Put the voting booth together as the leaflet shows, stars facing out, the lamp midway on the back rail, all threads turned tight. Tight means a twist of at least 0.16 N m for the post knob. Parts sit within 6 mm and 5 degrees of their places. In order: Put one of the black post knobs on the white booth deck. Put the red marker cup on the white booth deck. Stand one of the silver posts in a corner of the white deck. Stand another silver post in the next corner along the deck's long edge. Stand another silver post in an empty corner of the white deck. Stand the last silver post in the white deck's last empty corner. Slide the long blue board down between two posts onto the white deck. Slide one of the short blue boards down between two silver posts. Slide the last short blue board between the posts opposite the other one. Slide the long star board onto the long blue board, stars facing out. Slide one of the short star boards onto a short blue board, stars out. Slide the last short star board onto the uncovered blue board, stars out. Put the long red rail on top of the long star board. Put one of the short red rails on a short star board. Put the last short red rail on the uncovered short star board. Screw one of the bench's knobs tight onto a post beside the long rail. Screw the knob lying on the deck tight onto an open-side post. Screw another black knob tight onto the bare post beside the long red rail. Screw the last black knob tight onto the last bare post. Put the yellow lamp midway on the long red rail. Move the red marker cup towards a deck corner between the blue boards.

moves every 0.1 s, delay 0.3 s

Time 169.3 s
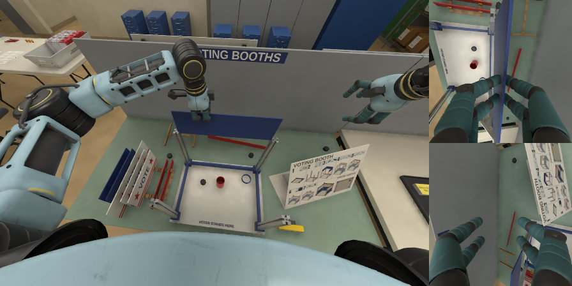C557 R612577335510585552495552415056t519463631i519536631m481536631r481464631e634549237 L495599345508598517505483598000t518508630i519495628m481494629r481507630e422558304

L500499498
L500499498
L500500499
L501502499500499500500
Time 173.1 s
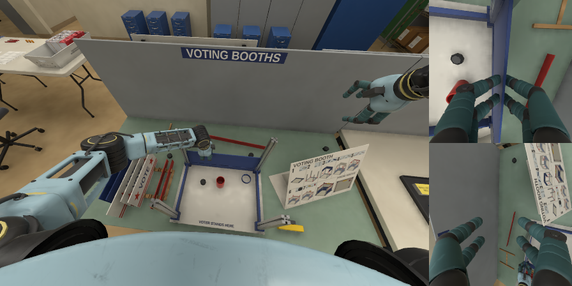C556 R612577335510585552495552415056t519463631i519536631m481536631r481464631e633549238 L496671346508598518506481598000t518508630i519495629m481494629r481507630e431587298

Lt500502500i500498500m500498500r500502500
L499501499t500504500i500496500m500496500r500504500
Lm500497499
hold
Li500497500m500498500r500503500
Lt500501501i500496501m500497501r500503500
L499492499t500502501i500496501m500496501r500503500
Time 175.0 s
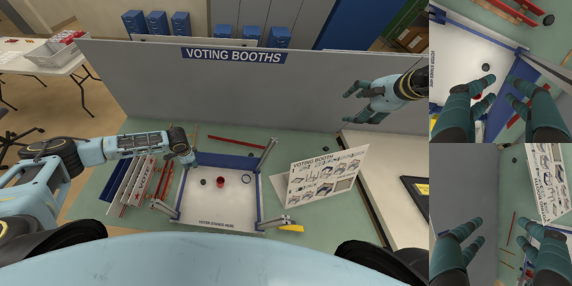C556 R612577335510585552495552415056t519463631i519536631m481536631r481464631e634549238 L474659326507599509469493595015t518516631i519485631m481484631r481516631e408581289

L416502487495473501500
L415502492496473501500
L415502495497474501500
L415502499497474502500
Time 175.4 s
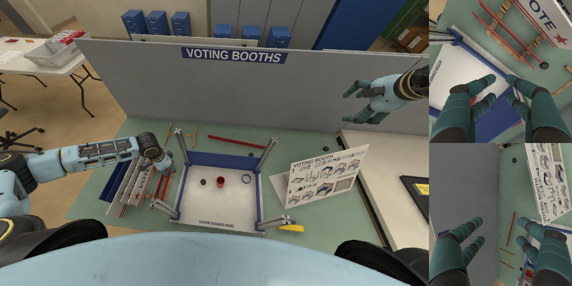C556 R612577335510585552495552415056t519463631i519536631m481536631r481464631e634549238 L449660319506600504443500582015t518516631i519485631m481484631r481516631e392575275

L416502502498474502500
L417503506498473502500
L418506508499472502500
L422509510499472502500
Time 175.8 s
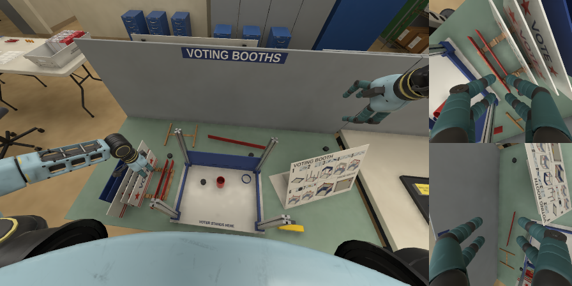C556 R612577335510585552495552415056t519463631i519536631m481536631r481464631e634549238 L422661318504600502421502562015t518516631i519485631m481484631r481516631e384567263

L429512511499472503500
L443516509499475502500
L460519507500479502500
L477517504500485502500e506509513
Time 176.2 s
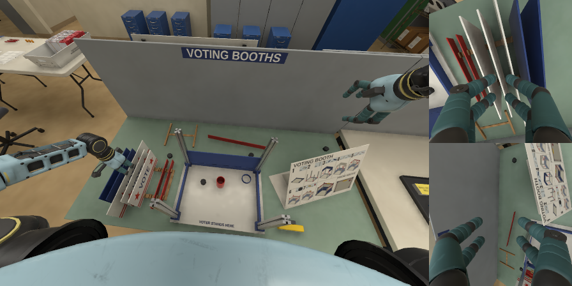C556 R612577335510585552495552415056t519463631i519536631m481536631r481464631e634549238 L396663321502600501406502535015t518516631i519485631m481484631r481516631e382563259

L489511502
hold
hold
hold
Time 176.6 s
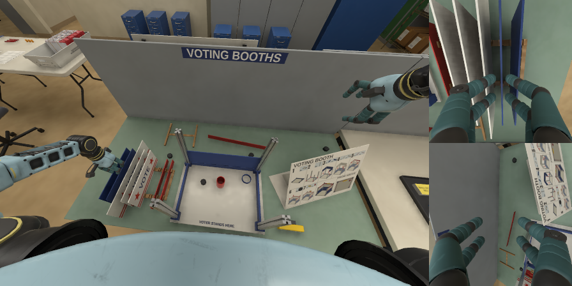C556 R612577335510585552495552415056t519463631i519536631m481536631r481464631e634549238 L383669323501600500401501513015t518516631i519485631m481484631r481516631e384567261

L501500499
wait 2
L501500499
L502500499
hold
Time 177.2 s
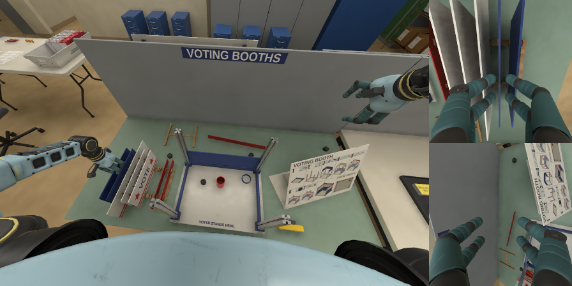C556 R612577335510585552495552415056t519463631i519536631m481536631r481464631e634549238 L382670323500600500401500511015t518516631i519485631m481484631r481516631e384567263

hold
hold
L501508499
L501516498
L501522498500499500500
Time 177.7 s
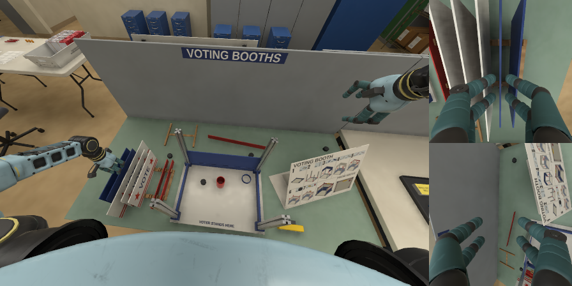C556 R612577335510585552495552415056t519463631i519536631m481536631r481464631e634549238 L383670323500600500401500511015t518516631i519485631m481484631r481516631e384567263

L500522498
L500518499
L500514499
L500508499
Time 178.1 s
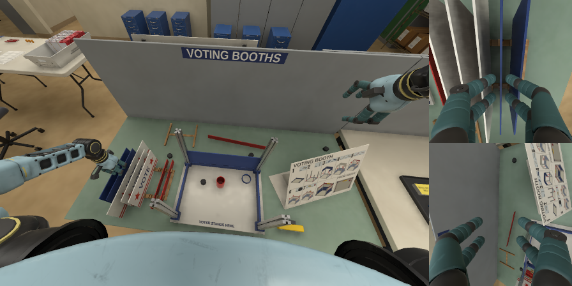C556 R612577335510585552495552415056t519463631i519536631m481536631r481464631e634549238 L383675323500600500401500511015t518516631i519485631m481484631r481516631e385569264

hold
hold
L500500499
hold
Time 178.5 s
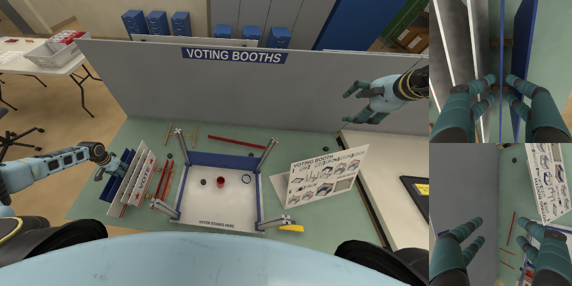C556 R612577335510585552495552415056t519463631i519536631m481536631r481464631e634549238 L383679323500600500401500510015t518516631i519485631m481484631r481516631e387573266

hold
Lt500496500i500504500m500506500r500494500
hold
Lt500496501r500494500
Lt500496500i500504500m500506499r500494499
Lt500495500i500504500m500506500r500494500
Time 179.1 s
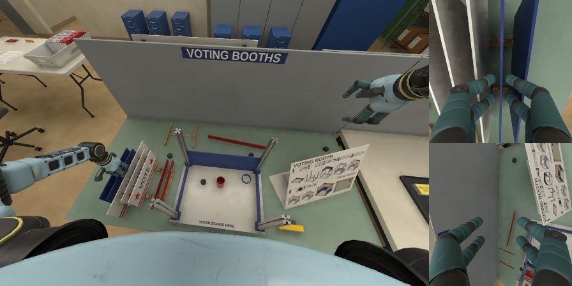C556 R612578335510585552495552415056t519463631i519536631m481536631r481464631e634549238 L383679323500600500401500511012t518514631i519486631m481487631r481514631e387573266

Lt500494500i500504501r500495500
Lt500495500i500504500m500500499r500500499
Lt500495498i500507497m500509496r500491496
Lt500485491i500523487m500526485r500476486
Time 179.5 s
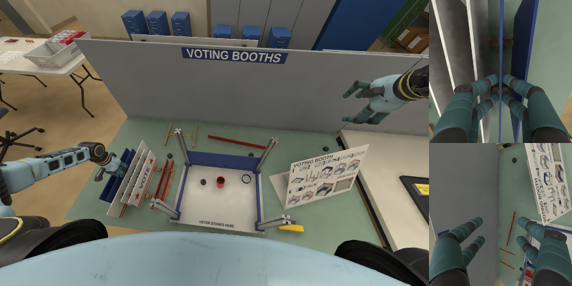C556 R612577335510585552495552415056t519463631i519536631m481536631r481464631e634549238 L383679323500600500401500511003t518510631i519490631m481491631r481509631e387573266

Lt500477484i500535474m500538473r500464474
Lt500474482i500538470m500540468r500461469
hold
L500491499
L500477499
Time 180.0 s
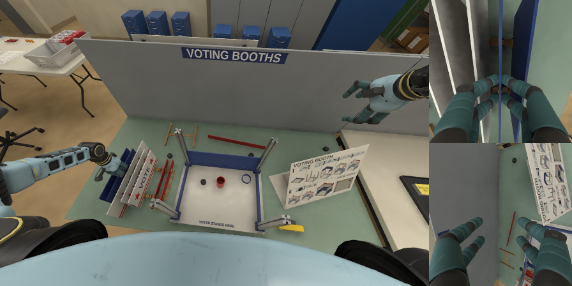C556 R612577335510585552495552415056t519463631i519536631m481536631r481464631e634549238 L383680323500600500401500511000t518506630i519493630m481493631r481506631e387573266

L500461499t500476484
L500449499
L500443499500501499500
L500441499
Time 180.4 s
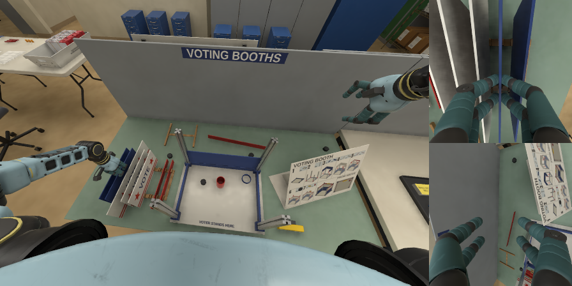C556 R612578335510585552495552415056t519463631i519536631m481536631r481464631e634549238 L383676323500600500401500511000t518506630i519493630m481493631r481506631e387572265

L500440499
L500440499
L508439499
L522438500500500498500
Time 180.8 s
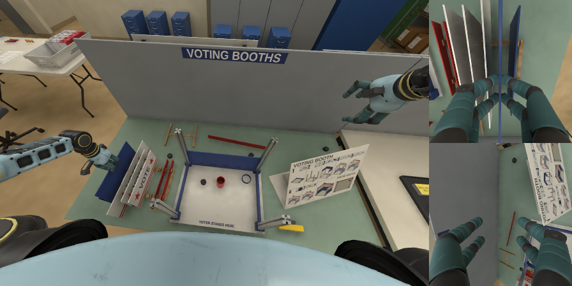C556 R612577335510585552495552415056t519463631i519536631m481536631r481464631e634549238 L383658323500600500401500511000t518506630i519493630m481493631r481506631e382563259

L539438500501500498500
L553440499501500497500
L562443498
L565445496501500497500
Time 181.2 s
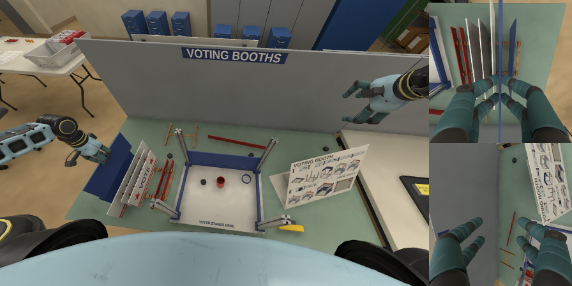C556 R612577335511585552495552415056t519463631i519536631m481536631r481464631e634549238 L386639323501600501401501511000t518506630i519493630m481493631r481506631e380556252

L567446494
L567446493501500498500
L567446491
L567446489501500499500
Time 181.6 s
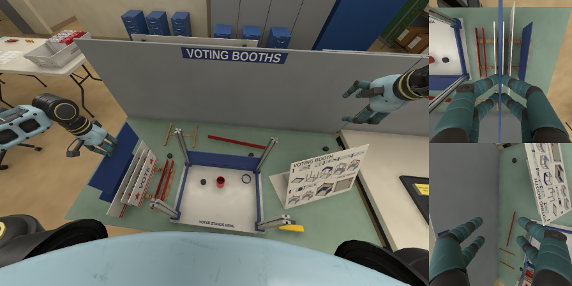C556 R612578335510585552495552415056t519463631i519536631m481536631r481464631e634549238 L405621323503600502401502511000t518506630i519493630m481493631r481506631e379552250

L567446488
L566445486501500499500e511504541
L565445485502500500500e517501548
L565446483502500501500e522497554
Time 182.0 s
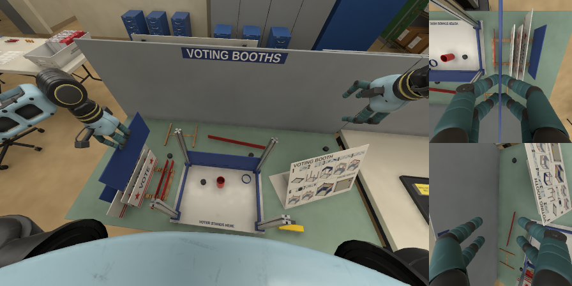C556 R612578335511585552495552415056t519463631i519536631m481536631r481464631e634549238 L426604321503600504401503511000t518506630i519493630m481493631r481506631e380553255

L561456481502500501500e527495554
L554472481502500502500e527495548
L541493484
L524511490
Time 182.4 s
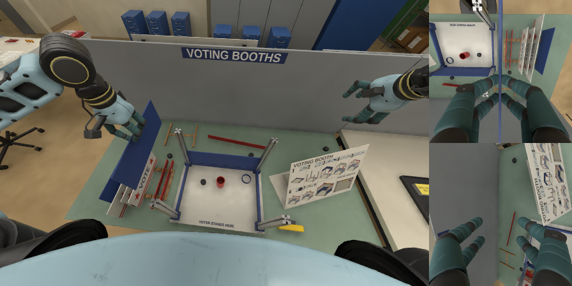C556 R612577335511585552495552415056t519463631i519536631m481536631r481464631e634549238 L447587316503600506401502511000t518506630i519493630m481493631r481506631e385554268

L511518494
L502514497
hold
hold
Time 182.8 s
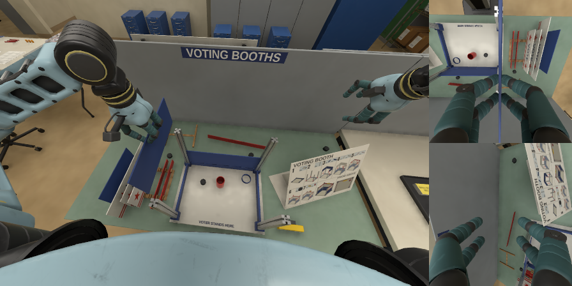C556 R612577335510585552495552415056t519463631i519536631m481536631r481464631e633549238 L459584312500600508401499511000t518506630i519493630m481493631r481506631e391553281

L500500499t500476485i500537469m500540467
hold
L500500499
L499506498502500498500
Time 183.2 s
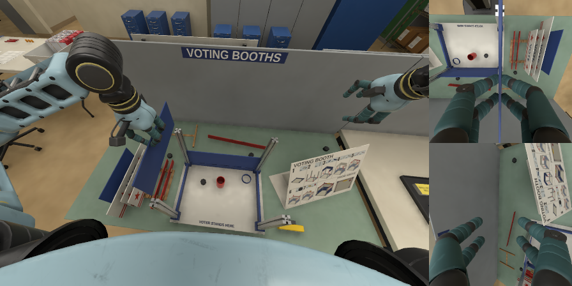C556 R612577335510585552495552415056t519463631i519536631m481536631r481464631e634549238 L460587312501600508401500511000t518506630i519493630m481493631r481506631e392554281

L499512496503500497500
L498516495503500497500
L499515494
L499511494
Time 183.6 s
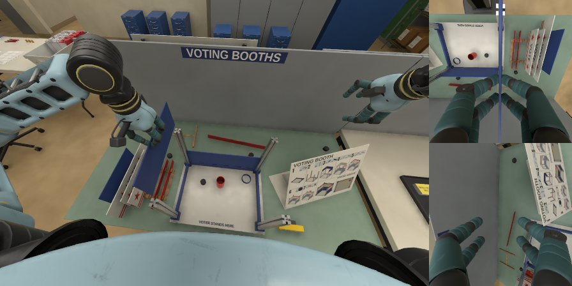C556 R612577335510585552495552415056t519463631i519536631m481536631r481464631e634549238 L460588312502600508401501511000t518506630i519493630m481493631r481506631e391554280

L499506494
L500502495
L500500495500499500500
L501500496
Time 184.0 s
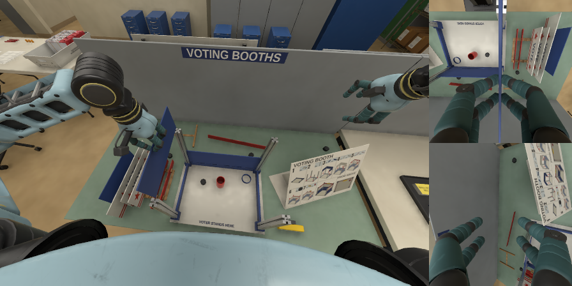C556 R612577335510585552495552415056t519463631i519536631m481536631r481464631e634549238 L460593311504599511401503511000t518506630i519493630m481493631r481506631e389556277

hold
L501499497500499500500
L501499497500498500500
L501499497
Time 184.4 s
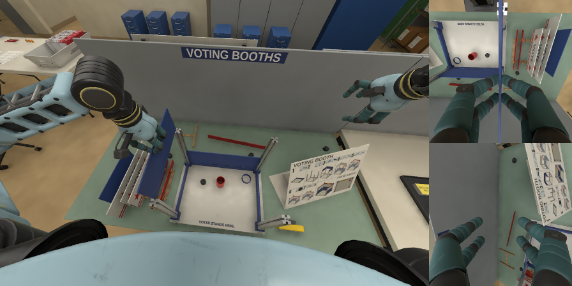C556 R612577335510585552495552415056t519463631i519536631m481536631r481464631e634549238 L460593310504599511401503510000t518506630i519493630m481493631r481506631e389556276

L500500497
L499500496500501499500
L497500496
L497501495498501500500
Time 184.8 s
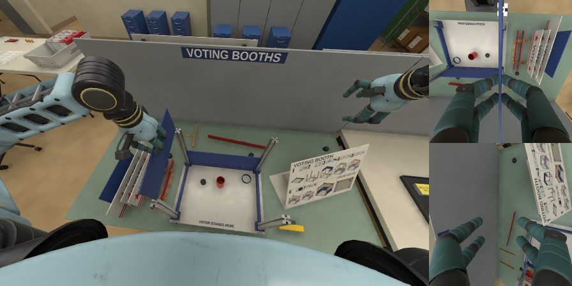C556 R612577335510585552495552415056t519463631i519536631m481536631r481464631e634549238 L461593309503599511400503508000t518506630i519493630m481493631r481506631e389556277

L498502496497501500500
L499504498496500501500
L500506502495500501500
L500507504495500501500
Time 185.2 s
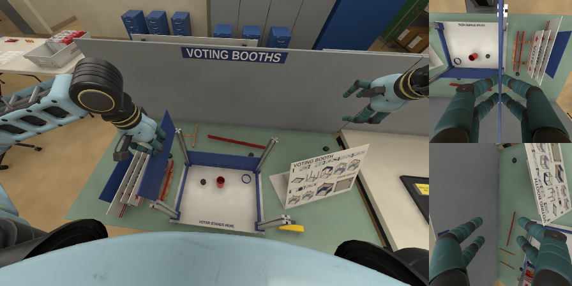C556 R612577335510585552495552415056t519463631i519536631m481536631r481464631e634549238 L460593308504599510400503509000t518506630i519493630m481493631r481506631e388556276

L500507505495500500500
L500505505
L500502505498500500500
hold
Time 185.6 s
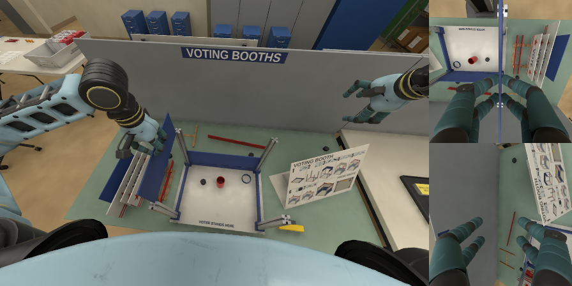C556 R612577335510585552495552415056t519463631i519536631m481536631r481464631e634549238 L460595309503600505400503509000t518506630i519493630m481493631r481506631e389557277

L501500502500501500500
L502500501
Lt500477486r500462470
L502499500500502500500
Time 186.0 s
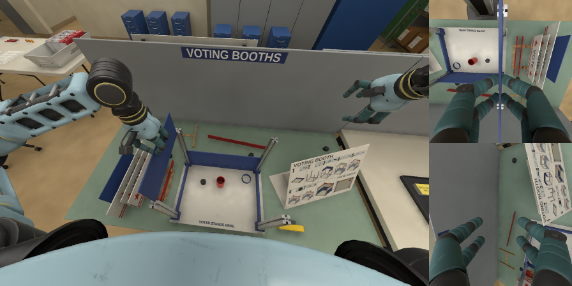C556 R612577335510585552495552415056t519463631i519536631m481536631r481464631e634549238 L460596311503600501401503510000t518506630i519493630m481493631r481506631e390557279

L501499500
L501499500
L500500500
L499501500
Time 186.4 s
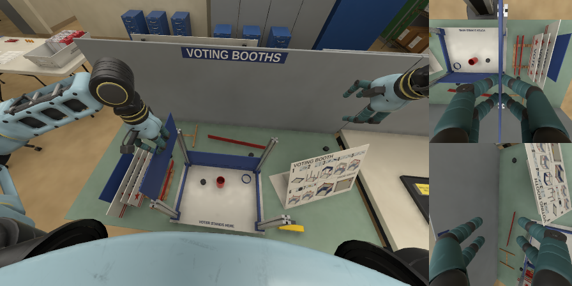C556 R612577335510585552495552415056t519463631i519536631m481536631r481464631e634549238 L461597311503600502401503511000t518506630i519493630m481493631r481506631e391558279

L498502501500499500500
L498503500
L498504500
L499504499
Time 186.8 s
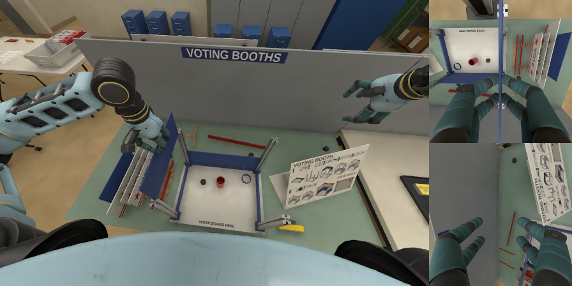C556 R612577335510585552495552415056t519463631i519536631m481536631r481464631e634549238 L461597311503600501401503512000t518506630i519493630m481493631r481506631e391558280

hold
hold
hold
hold
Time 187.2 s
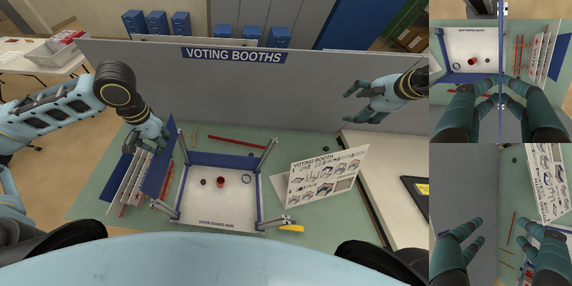C556 R612577335510585552495552415056t519463631i519536631m481536631r481464631e634549238 L461598312503600501401503511000t518506630i519493630m481493631r481506631e391558280

hold
hold
L498499498
hold
hold
L499499499
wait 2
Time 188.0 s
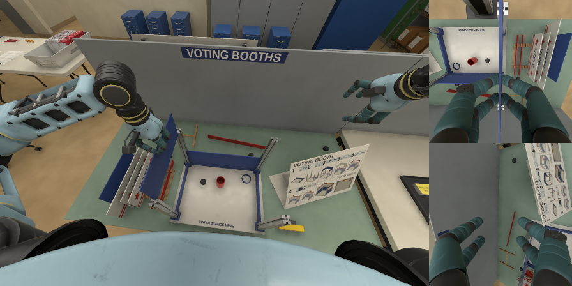C556 R612577335510585552495552415056t519463631i519536631m481536631r481464631e634549238 L461598312503600501401503511000t518506630i519493630m481493631r481506631e391558279

L500510499
L500521498
L500533498
L500541498
L500549498
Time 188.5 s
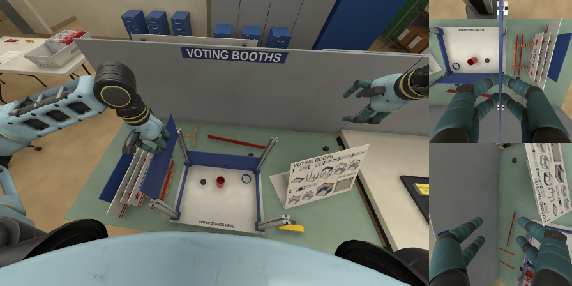C556 R612577335510585552495552415056t519463631i519536631m481536631r481464631e634549238 L461600312503600501401503511000t518506630i519493630m481493631r481506631e391558279

L499556498
L499561498i500538468m500540466
L499563498e503517497
L500564497e504517499
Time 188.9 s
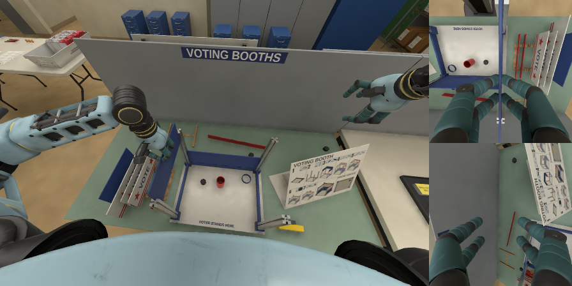C556 R612577335510585552495552415056t519463631i519536631m481536631r481464631e634549238 L461613312503600501401503511000t518506630i519493630m481493631r481506631e391562278

L499563497
L499564497
L499563498
L499561498
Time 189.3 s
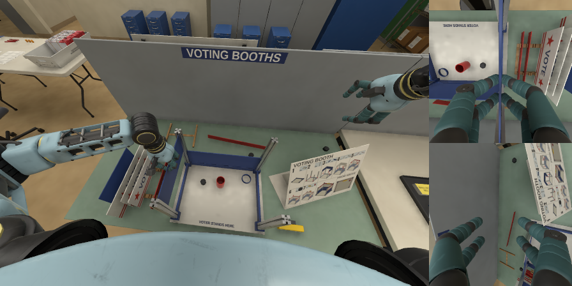C556 R612577335510585552495552415056t519463631i519536631m481536631r481464631e634549238 L461634312503600501401503511000t518506630i519493630m481493631r481506631e391568277

L500557498
L499548498
L499538498
L499527498
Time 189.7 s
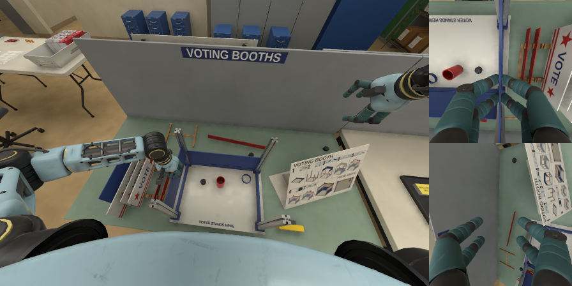C556 R612577335510585552495552415056t519463631i519536631m481536631r481464631e634549238 L461654312503600501401503511000t518506630i519493630m481493631r481506631e394575277

L500519498
L500511498
hold
hold
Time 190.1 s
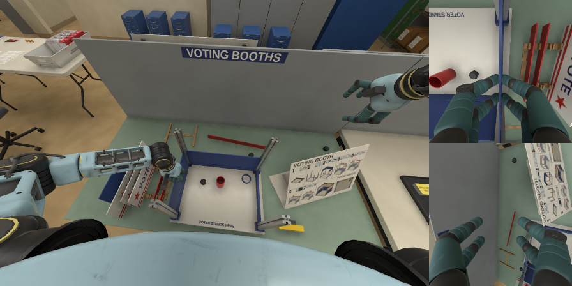C556 R612577335510585552495552415056t519463631i519536631m481536631r481464631e634549238 L461666311503600501401503511000t518506630i519493630m481493631r481506631e397581277

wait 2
L500500499t500488494i500522487m500523486r500479488
Lt501500500i500499500m500501500r500501500
Lt500502500i500498500m500498500r500502500
Lt500504500i500496500m500496500r500504500
Lt500507500i500494500m500493500r500507500
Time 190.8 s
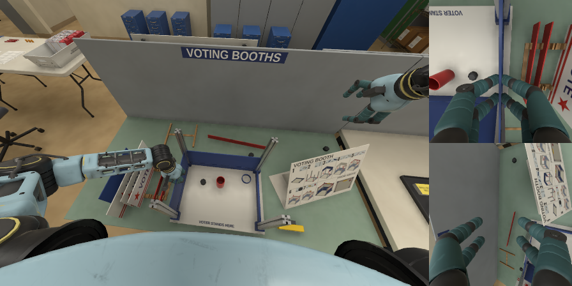C556 R612577335510585552495552415056t519463631i519536631m481536631r481464631e634549238 L461668311503600501401503511000t518506630i519493630m481493631r481506631e397582277

Lt500508500i500493500m500492499r500508499
L499500499t500505501i500496501m500495500r500505500
hold
L499493500
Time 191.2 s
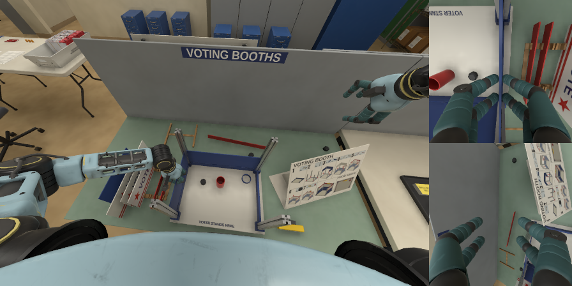C556 R612577335510585552495552415056t519463631i519536631m481536631r481464631e634549238 L461669311503600501401503511004t518510630i519490631m481490631r481510631e398582277

L499480500t500499500
L494469500m500501500
L485463501
L467470503499500501500
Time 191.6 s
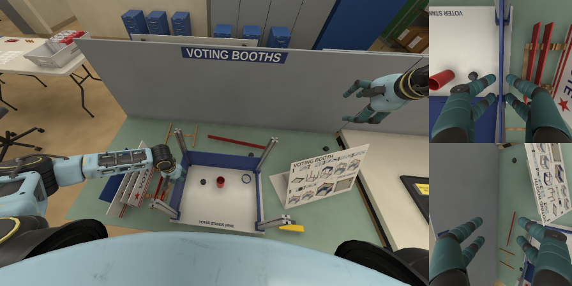C556 R612577335510585552495552415056t519463631i519536631m481536631r481464631e634549238 L461668311503600501401503511015t519516631i519485631m481484631r481516631e397582277

L445483507
L428497509
L418506511500500501500
L415509511
